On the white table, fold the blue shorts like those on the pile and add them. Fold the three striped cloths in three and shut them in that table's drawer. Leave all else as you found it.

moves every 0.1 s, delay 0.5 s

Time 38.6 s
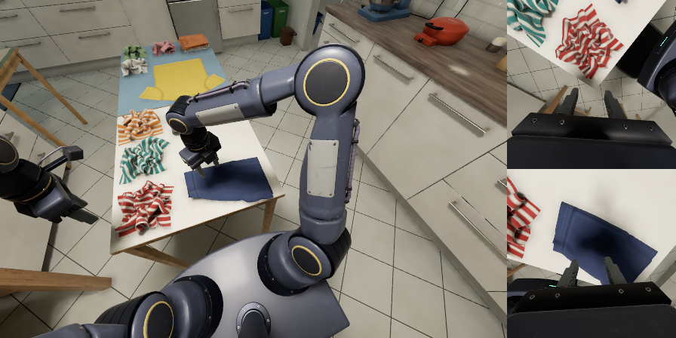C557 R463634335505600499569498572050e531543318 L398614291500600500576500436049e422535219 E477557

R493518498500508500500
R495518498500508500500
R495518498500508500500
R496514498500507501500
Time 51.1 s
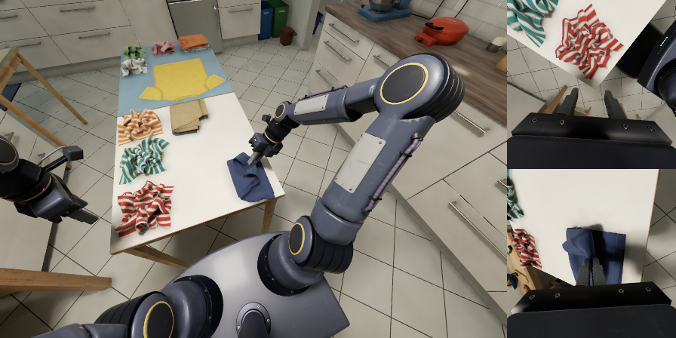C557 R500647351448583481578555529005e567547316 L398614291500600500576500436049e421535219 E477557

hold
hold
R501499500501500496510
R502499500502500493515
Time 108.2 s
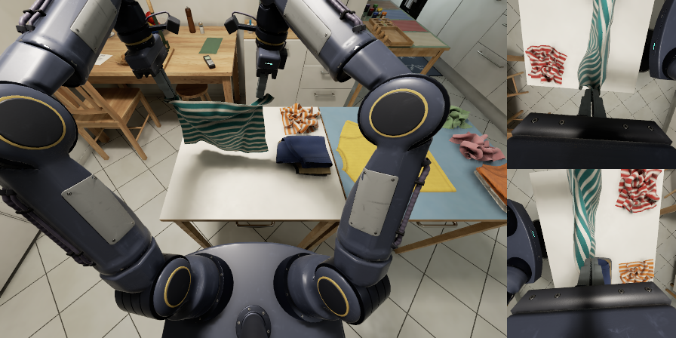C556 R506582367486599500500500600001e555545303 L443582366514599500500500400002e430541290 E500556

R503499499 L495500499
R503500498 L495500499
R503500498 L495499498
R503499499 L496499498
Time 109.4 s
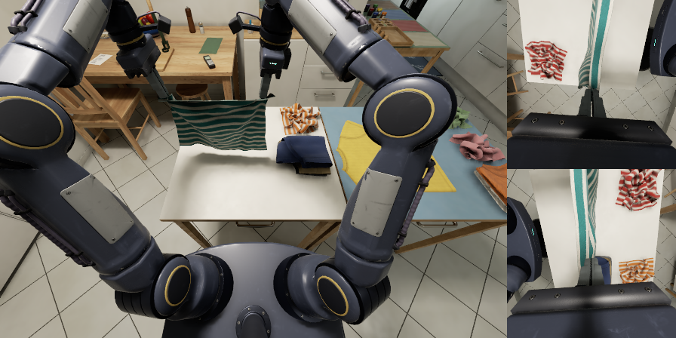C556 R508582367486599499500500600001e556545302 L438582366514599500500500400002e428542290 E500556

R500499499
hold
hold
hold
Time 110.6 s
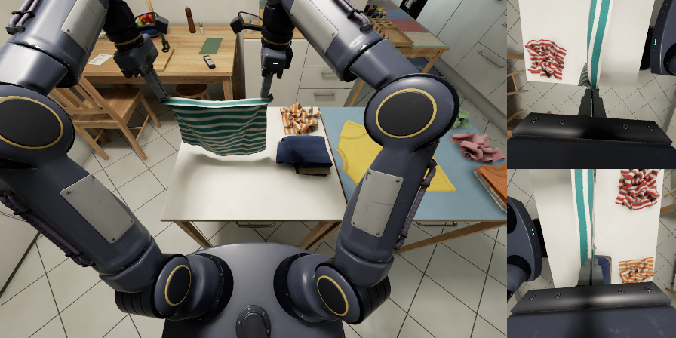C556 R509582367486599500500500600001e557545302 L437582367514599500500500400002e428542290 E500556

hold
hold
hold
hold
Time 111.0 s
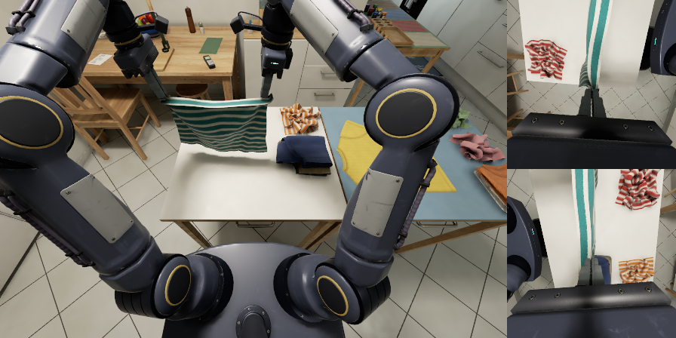C556 R509582367486599500500500600001e557545302 L437582367514599500500500400002e428542290 E500556

hold
hold
hold
hold
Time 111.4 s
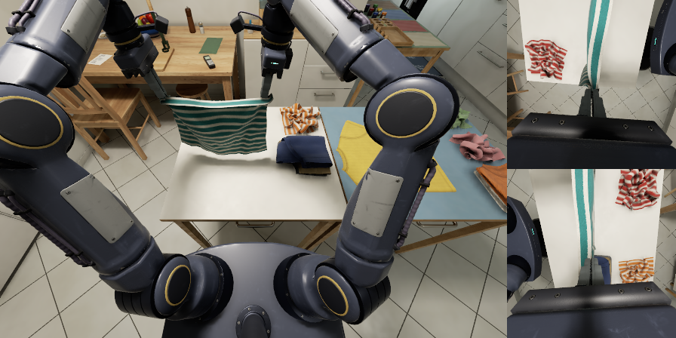C556 R509582367486599500500500600001e557545302 L437582367514599500500500400002e428542290 E500556

hold
hold
hold
hold
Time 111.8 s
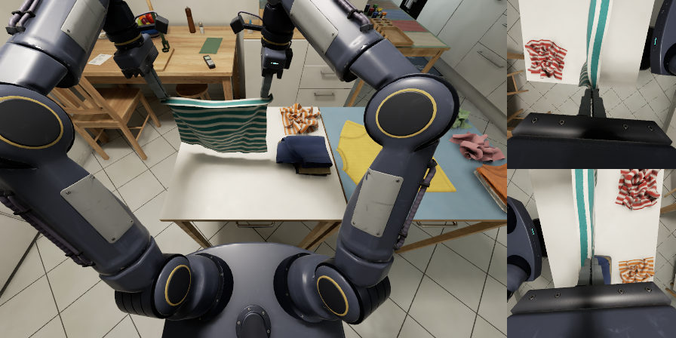C556 R509582367486599500500500600001e557545302 L437582367514599500500500400002e428542290 E500556

hold
hold
hold
hold
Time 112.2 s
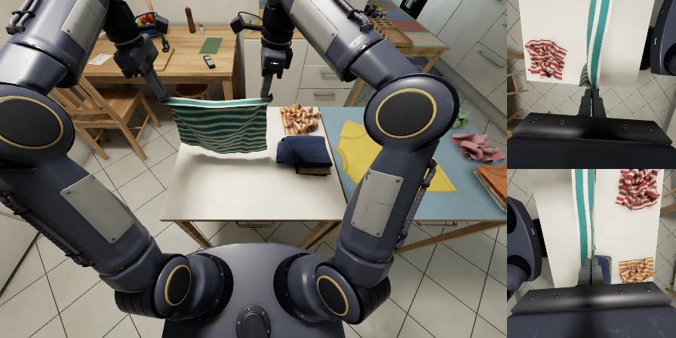C556 R509582367486599500500500600001e557545302 L437582367514599500500500400002e428542290 E500556

hold
hold
hold
hold
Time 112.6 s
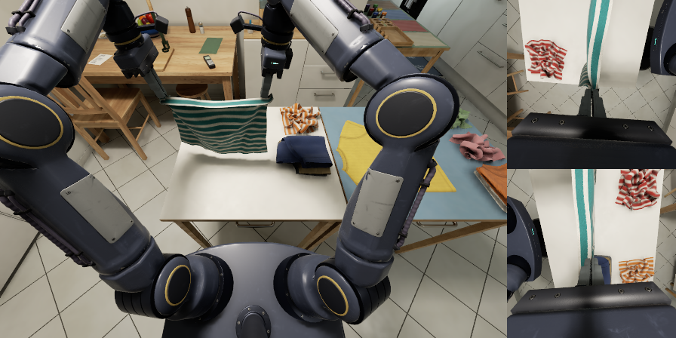C556 R509582367486599500500500600001e557545302 L437582367514599500500500400002e428542290 E500556

hold
R501507496 L501507496
R501516494 L501516493
R501523491 L500523490
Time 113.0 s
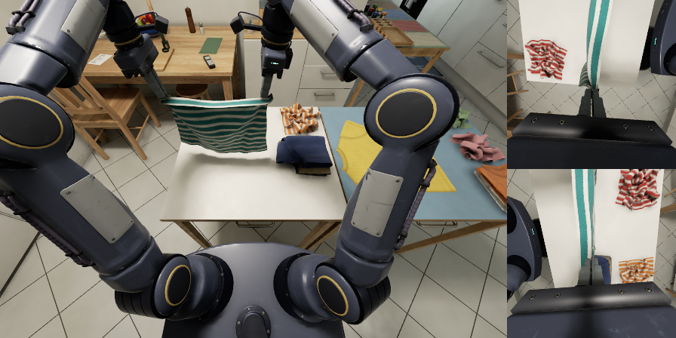C556 R509582367486599500500500600001e557545302 L437582367514599500500500400002e428542290 E500556

R501525490 L500525490
R501525489501500501500 L501525489
R501525488 L501524488
R501523484 L501522484
R500521481 L500521481
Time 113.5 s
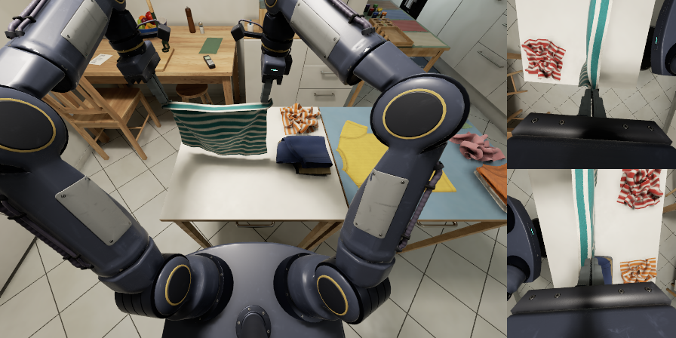C556 R509586365486599500500500600001e558544301 L437586365514599500500500400002e427541288 E500556

R500519477 L500519477
R501518475 L500518475
R501518473 L501517474
R501518473 L501518473
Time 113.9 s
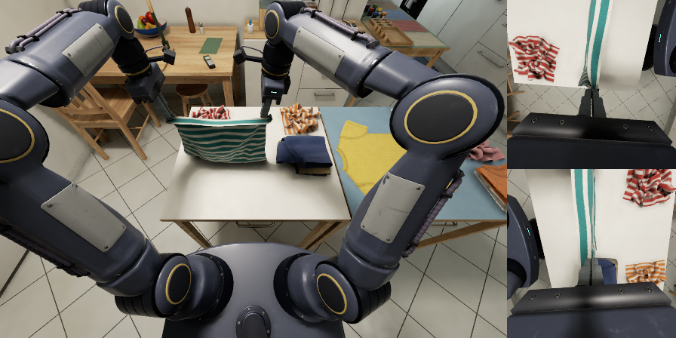C556 R509597361486599500500500600001e563542297 L437597361514599500500500400002e425539283 E500556

R500518474 L500519474500500499500
R500519475 L500520475
R500521474 L501520475
R501521474 L501520474
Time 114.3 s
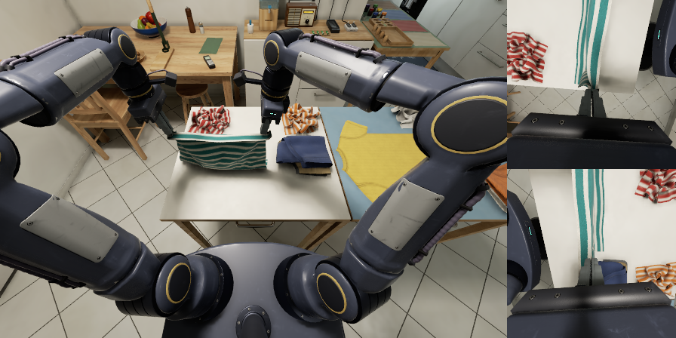C556 R509605352486599500500500600001e566540292 L437605352514599500500500400002e424537275 E500556

R501520475 L500520474
R500520475 L500520475
R500520475 L500520476
R501520475 L500520476
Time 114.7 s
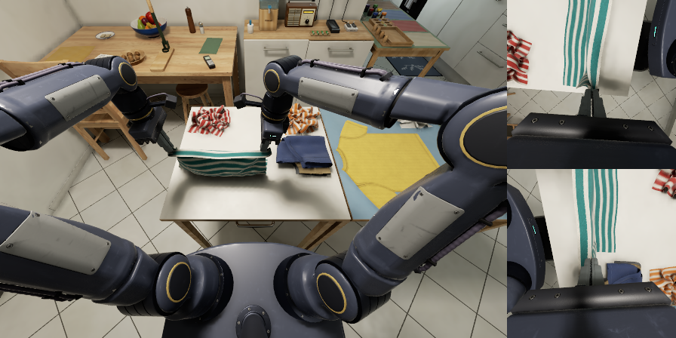C556 R509614342486599500500500600001e569538286 L437614342515599500500500400002e423536267 E500556

R501520475499499500500 L500520474499500500500
R501521473497499500500 L501520473498500501500
R500521473497500500500 L501520473497500501500
R500521472497500500500 L500521472497500500500
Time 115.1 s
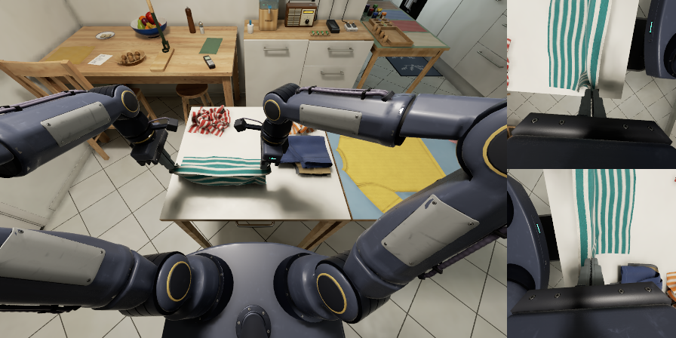C556 R509622332486599500500500600001e571536282 L437622332515599500500500400002e423535260 E500556

R501519473497500500500 L500520473497500500500
R501518474497500500500 L501519474497500500500
R501516477497500500500 L501516478497500500500
R500514481497500500500 L500513481497500500500
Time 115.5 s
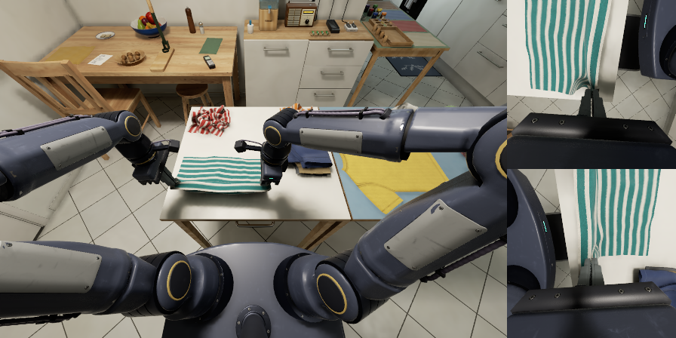C556 R509631321486599498499502600001e572536280 L437631321514599498500498400002e423535255 E500556

R500508489 L500507488
R500502496499500500500
hold
hold
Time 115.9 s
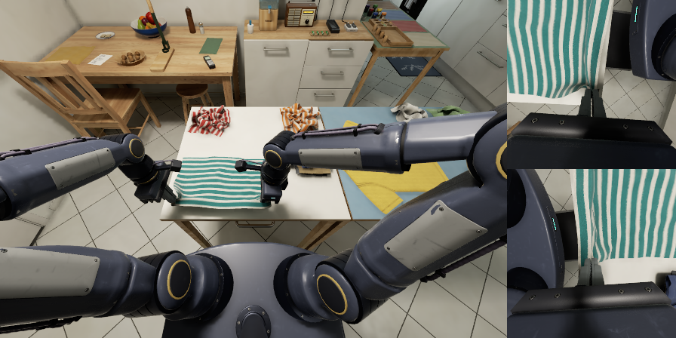C556 R509639311486599494500506600001e571536280 L437639311514599494501494400002e423535252 E500556

hold
hold
R501502492496500500500 L500502493496500500500
R501505485493499500500 L500504486493500500500
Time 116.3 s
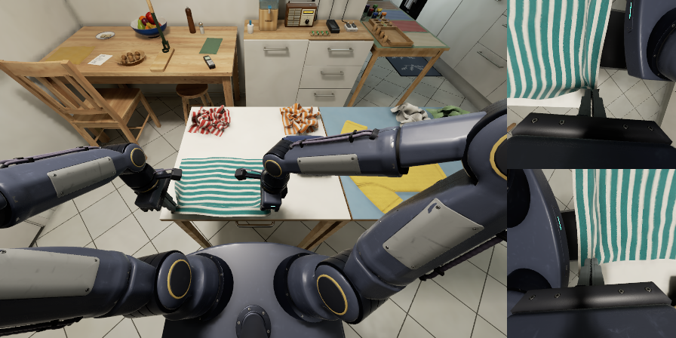C556 R509642308486599492500508600001e571536281 L437642307514599492501492400002e423535252 E500556

R501507480492499500500 L500506481492501500500
R500506478492500500500 L500507478492501500500
R500505481491500500500 L500506481491500500500
R500504486491500500500 L500504486491500500500
R501501496494500500500 L500501495494500500500
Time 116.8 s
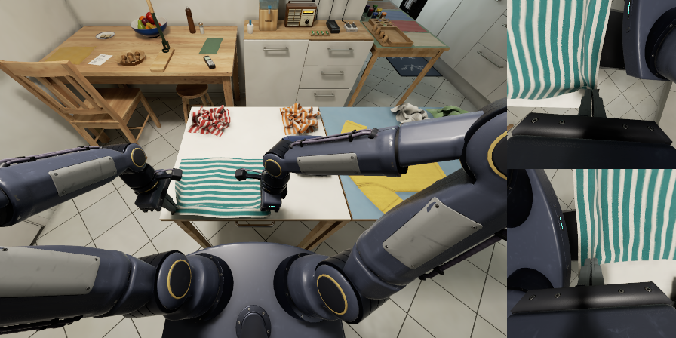C556 R509643306486598489500512599001e571536281 L437643306514598489501488401002e423535252 E500556

R501499503497500500500 L500499503497500500500
R501497510498500500500 L501497510498500500500
R500496515498500500500 L501496515498500500500
R500496519 L501496519498500500500
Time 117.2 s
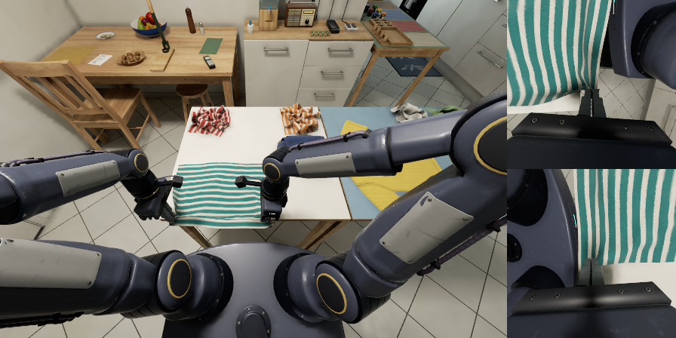C556 R510645298486596477499523597001e570537284 L437645298514596477500477403002e423535255 E500556

R500496521498500500500 L500496521
R501497520 L500496521499500500500
R501498518498500500500 L500497519498500500500
R500500516498500500500 L501499516497500500500
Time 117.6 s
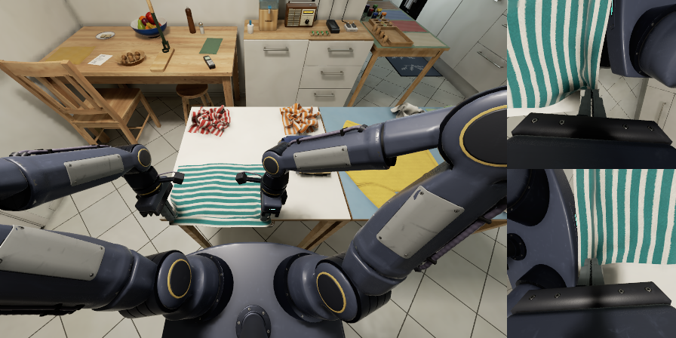C556 R510645300486595472500528596001e570538287 L437645300514595472500472404002e422535260 E500556

R500501516497500500500 L501502515497500500500
R501503514497500500500 L500504514497500500500
R501505514497500500500 L500505514497500500500
R500506513497500500500 L500506512497500500500
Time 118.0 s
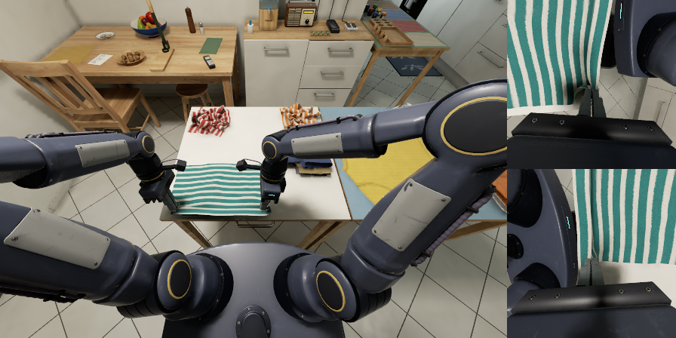C556 R510644309486594470500531595001e569540291 L437644309514594470500470405002e422536267 E500556

R500507512497500500500 L500506512497500501500
R500508512498500500500 L500507512497500501500
R501509512498500500500 L501509511498500500500
R501510511498500500500 L501510511498500500500
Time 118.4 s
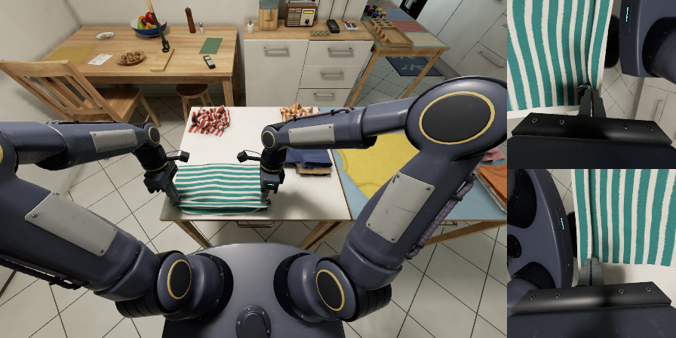C556 R510645315486593466500535594001e568543297 L437645315514593466500465406002e422538276 E500556

R500511510497500500500 L500511511498500500500
R500510509 L500510509498500500500
R500508507498500500500 L500508506498500500500
R501504503 L500504503
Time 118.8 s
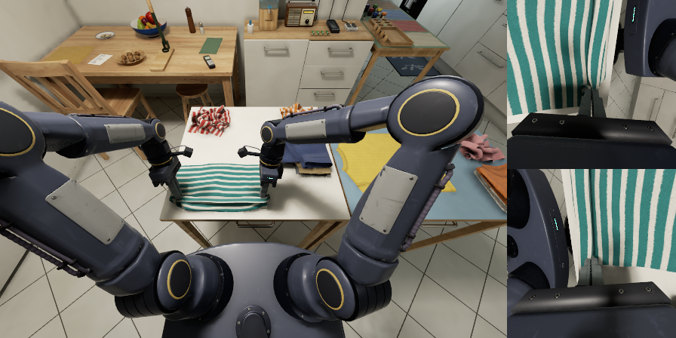C556 R509648321486591462500538592001e567546303 L437648321514591462500461408002e422541284 E500556

hold
R501500499500500500500
hold
R500500500 L501500500
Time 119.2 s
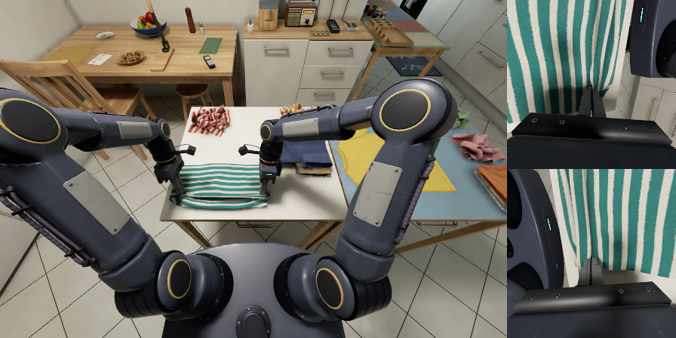C556 R509652325486590459500541591001e565551309 L437652325514590459500458409002e422545292 E500556

R500500503 L501500503
R500500506 L501500506
R500500509 L500499509
R500500510 L500500510
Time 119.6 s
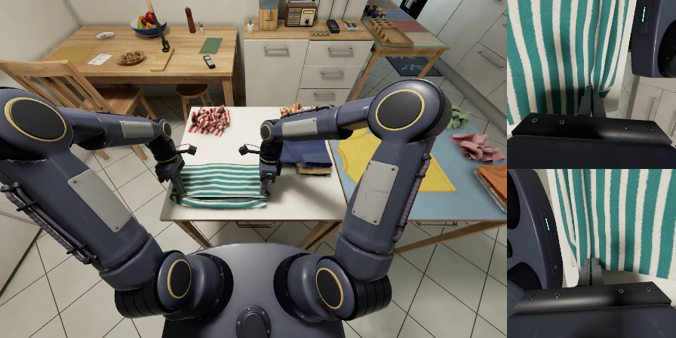C556 R510653326486590458500542591001e565552310 L437653326514590458500458409002e422546294 E500556

R501500510 L501500509
R501500509 L501500508
hold
L500500501
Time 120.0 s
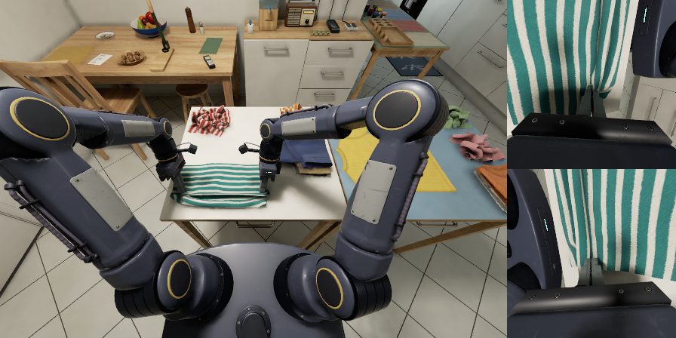C556 R509653328486590458500542591001e564553311 L437653328514590458500458409002e422547295 E500556

R500499499
hold
R500499500500500500510 L500499499500499500510
R500499500502500500508 L500499500502499500507
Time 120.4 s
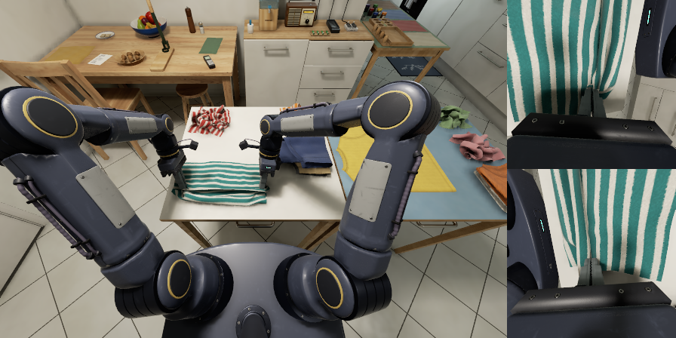C556 R509653332486590458500542591001e564554313 L437653331514590458500458409002e422548298 E500556

R500499500505500500516 L500499501505500500515
R501499500507500500500 L501499501507500500500
R501499501508500500515 L501498501508500500518
R500498502508500500500 L500498501508500500500
R500498501508500500526 L500497502508500500526
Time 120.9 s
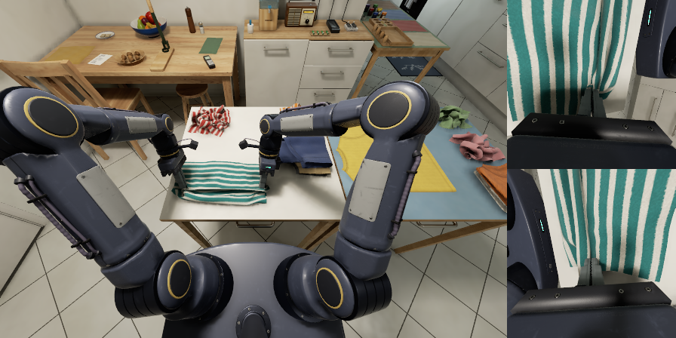C556 R509653332486590458500542591001e564554313 L437653332514590458500458409002e422548298 E500556

R500497501508500500500 L500498502508500500500
R501497501509500500511 L501497501508500500512
R501496501509500500500 L501496500509500500500
R500496501509500500512 L501495500510500500511
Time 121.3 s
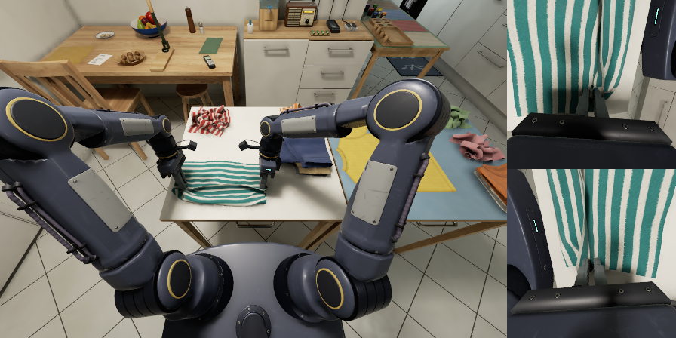C556 R509653333486593467500533594014e564552310 L437653332514593467500467406012e422546294 E500556

R500495500510500500500 L500494500510500500500
R500493499511500500511 L500493499510500500511
R501492497511500500500 L500493498510500500500
R501492497510500500511 L501492497511500500511
